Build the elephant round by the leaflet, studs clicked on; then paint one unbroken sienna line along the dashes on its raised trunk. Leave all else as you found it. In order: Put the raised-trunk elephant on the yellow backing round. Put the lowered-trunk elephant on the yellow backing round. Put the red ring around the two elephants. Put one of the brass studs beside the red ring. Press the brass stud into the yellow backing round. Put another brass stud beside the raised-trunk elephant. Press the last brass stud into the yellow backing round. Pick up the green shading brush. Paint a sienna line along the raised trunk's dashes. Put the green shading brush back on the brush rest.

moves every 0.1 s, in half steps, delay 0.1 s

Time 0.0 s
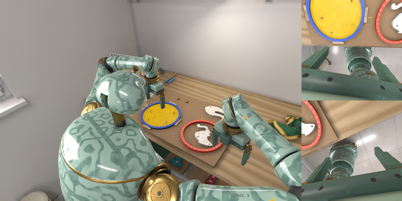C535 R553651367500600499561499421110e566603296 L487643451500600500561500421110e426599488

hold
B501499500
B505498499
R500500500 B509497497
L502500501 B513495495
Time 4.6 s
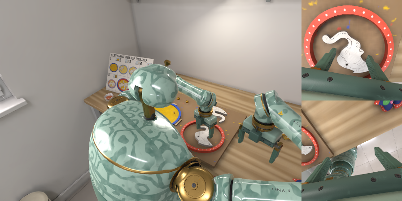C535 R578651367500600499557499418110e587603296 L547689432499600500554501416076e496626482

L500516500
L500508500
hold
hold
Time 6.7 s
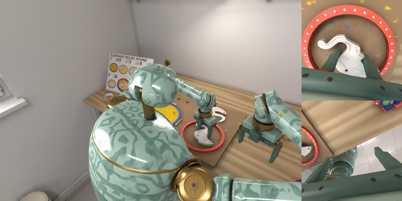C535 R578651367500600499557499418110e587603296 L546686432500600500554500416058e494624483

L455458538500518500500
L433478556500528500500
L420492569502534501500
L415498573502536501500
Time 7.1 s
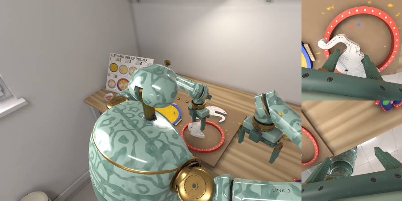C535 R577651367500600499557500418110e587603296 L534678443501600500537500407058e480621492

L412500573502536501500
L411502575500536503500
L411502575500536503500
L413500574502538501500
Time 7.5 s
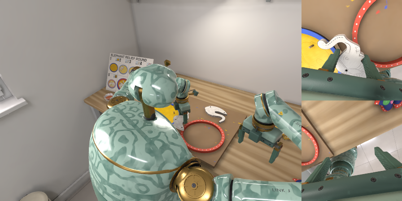C535 R577651367500600500557500418110e587603296 L517679457500600500515500401058e454624498

L413500574502538501500
L412500576502536501500
L413502574502536501500
L417502570502534501500
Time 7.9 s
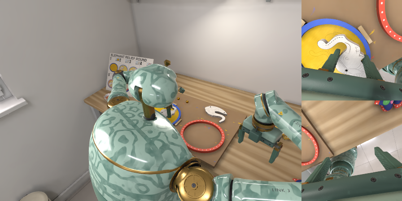C535 R577651367500600500557500418110e587603296 L499678472500600500488500401058e428626496

L429510561502530501500
L444516548502524501500
L466516530500514503500
L483512515500506500500
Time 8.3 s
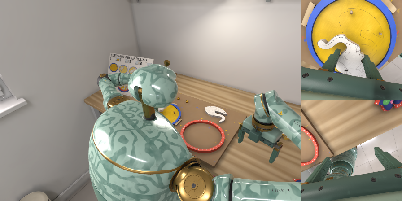C535 R577651367500600499557499418110e587603296 L485681484500600500468500405058e413625491

L493508505500502500500
hold
hold
hold
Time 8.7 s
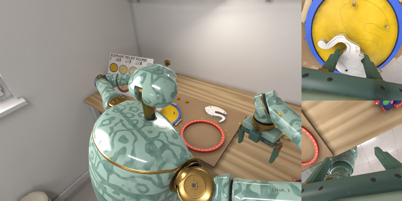C535 R577651367500600499557499418110e587603296 L484682485499600500467500406058e412625490

L500502500500502500500
L500506500
L500506500
L498506499
L498506499502500501500
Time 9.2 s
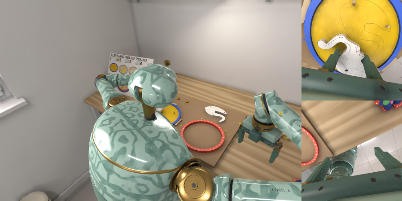C535 R577651367500600499557499418110e587603296 L484684485499600500466499406058e412626490

L498506499
L500508500
L500510500
L500510500
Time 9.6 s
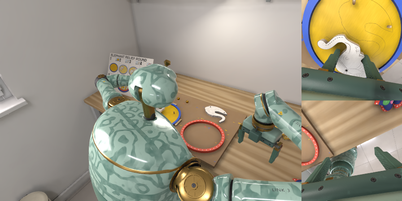C535 R577651367500600499557499418110e587603296 L484686485498600500466500406058e413626491

L500510500
L498510499
L498512499
L500512500
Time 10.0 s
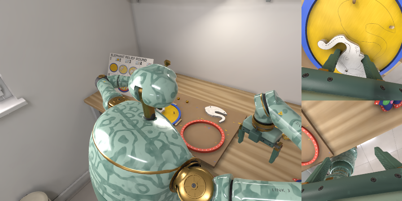C535 R577651367500600499557499418110e587603296 L484688485499600500466500406057e413626491

L500510500
hold
hold
L498502499500500500510
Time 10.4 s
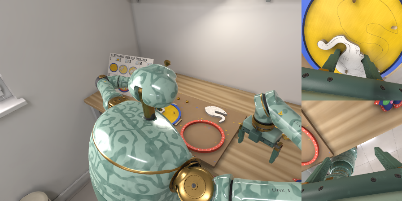C535 R577651367500600499557499418110e587603296 L484690485499600500466500406057e413627491

L498502499500500500506
hold
hold
L500494500
L500478500
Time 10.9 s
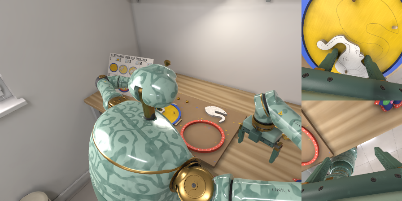C535 R577651367500600499557499418110e587603296 L484690485498600500466500406064e413627491

L500462500
L512452497
L531450496500500500508
L562464493
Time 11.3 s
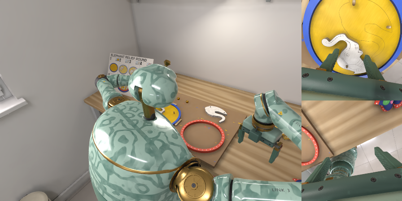C535 R577650367500600499557499418110e587603296 L486682485499600500466500406063e416626492

L589480491500500500506
L605488489500498500500
L610492487500498500507
L611494488
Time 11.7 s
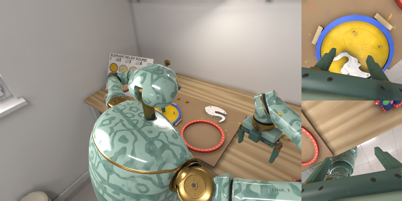C535 R578651367500600499557499418110e587603296 L508678483498600500467499406084e438627498

L611492488500498497506
L612492487
L612494487500498497507
L614494488
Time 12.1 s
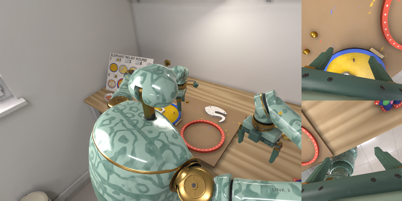C535 R577651367500600499557499418110e587603296 L529676481498600499468499405097e463627497

L613494489502498497506
L613494489
L611494488501498496506
L601494488
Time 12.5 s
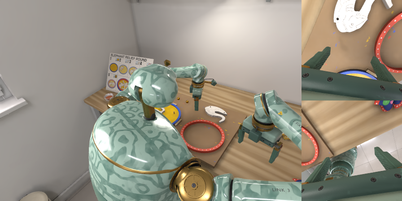C535 R577651367500600499557499418110e587603296 L553675478499600500469499405109e485627489

L586494491
L562494495
L540496498
L517500501
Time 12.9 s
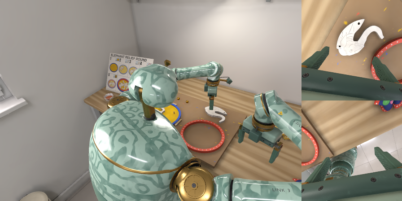C535 R578651367500600499557499418110e587603296 L569674477499600499469499405109e498626480

L504500501
hold
hold
L504516498500502500500
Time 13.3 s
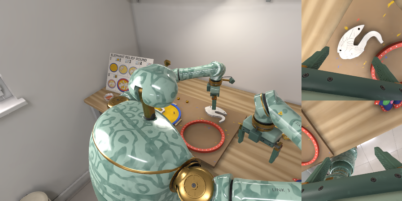C535 R577651367500600499557499418110e587603296 L571674477500600500469500405109e498626480

L508534496502504501494
L511550496502506501500
L511556496500506500500
L508554496500504500500
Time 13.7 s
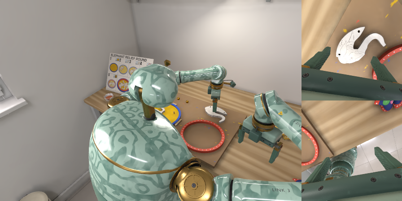C535 R578651367500600499557499418110e587603296 L573682476499600500466500406103e501632477

L504544498500502500500
L501530498
L501516498
hold
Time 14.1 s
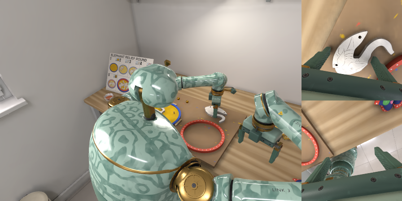C535 R578651367500600499557499418110e587603296 L573691476499600500465500406103e502636476

L498500499
hold
L500500500500500500477
L500498500
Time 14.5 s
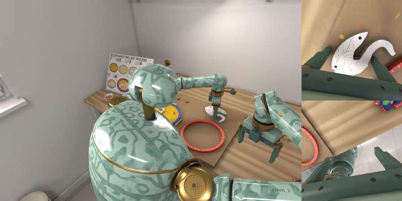C535 R577651367500600499557499418110e587603296 L573692476499600500465500406102e502636476

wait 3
L498498499500500500493
hold
hold
L498484499
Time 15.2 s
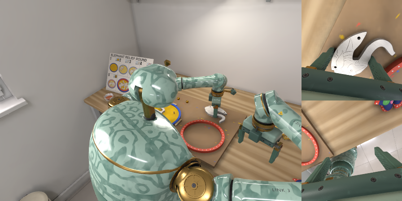C535 R578651367500600499557499418110e587603296 L574692476499600500465500406087e502636476

L497466500
L490450500500506500500
L477444500500512500500
L450454499500526500500
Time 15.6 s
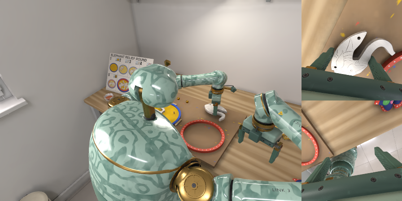C535 R578651367500600499557499418110e587603296 L572684476499600500462500407087e500631479

L424474499500540500500
L404490499500550503500
L397498498500556503500
L393500497499558502500
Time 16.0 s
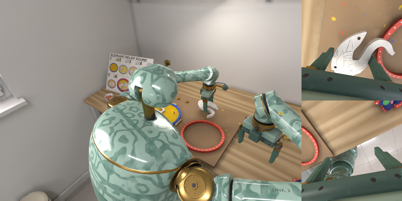C535 R577651367500600499557500418110e587603296 L556679475500600501436501423087e483632490

L390500497499558502500
L390500497500560503500
L390500497500560503500
L391502496499558504500
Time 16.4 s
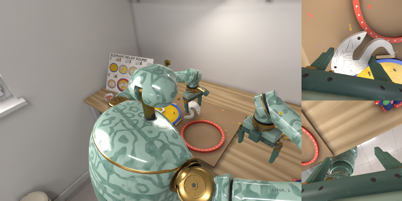C535 R577651367500600499557500418110e587603296 L534679475500600501410501457087e463634497

L393502497499558504500
L394502498499558502500
L400504498499554502500
L417510498500544503500
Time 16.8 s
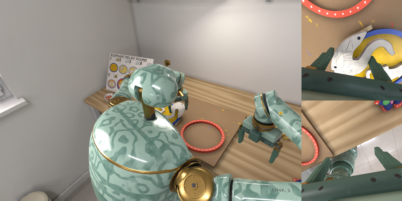C535 R577651367500600499557500418110e587603296 L510679474500600501400500502087e442635498

L438516497500534503500
L463516499499522502500
L480514500499510502500
L493506499500504500500
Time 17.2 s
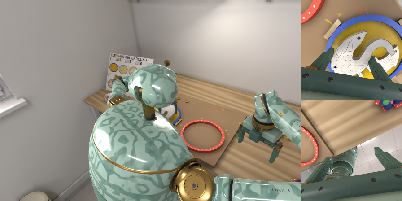C535 R577651367500600499557499418110e587603296 L501683474499600500402499519087e433635497

hold
L498498499
hold
L500500500
L503500500500498500500
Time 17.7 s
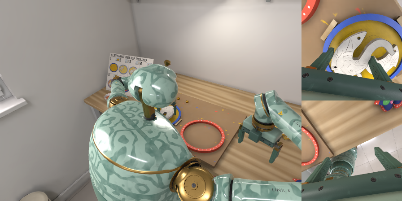C535 R577651367500600499557499418110e587603296 L500683474499600500402499520087e433635497

L504502501
L503504500500498500500
L501506498
L500506500
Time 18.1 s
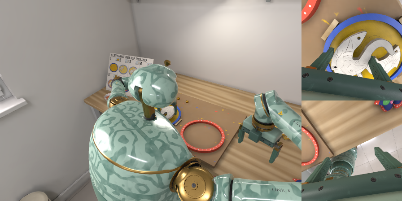C535 R577651367500600499557499418110e587603296 L501684474499600500402499519087e433636497

L500506500
L498508499
L498510499
L497512500
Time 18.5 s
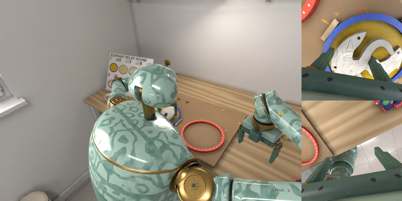C535 R577650367500600499557499418110e587603296 L501685473500600501402499519087e433636497

L499514502
L499518502
L499520502
L499520502
